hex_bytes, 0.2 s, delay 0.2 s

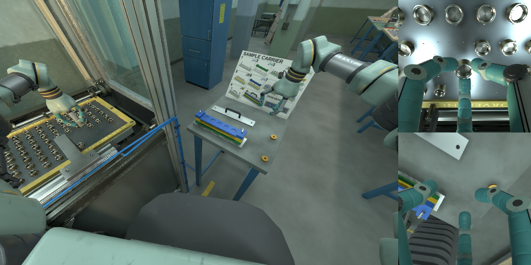R 331 374 494, -11 99 8, 79 14 -59, 48, tips 0 -47 147, 21 12 147, -21 13 146. L -580 441 469, 0 100 0, 13 0 99, 20, tips 0 18 146, 16 -9 146, -16 -9 146. Base. Head 8 47. Camera 534, 0 74 68, 100 0 0

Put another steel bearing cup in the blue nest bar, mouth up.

7F68017F8800800800A8D80080080080080080080080080059D76274280180A93DF5B800800800800800800800800800800800800800800
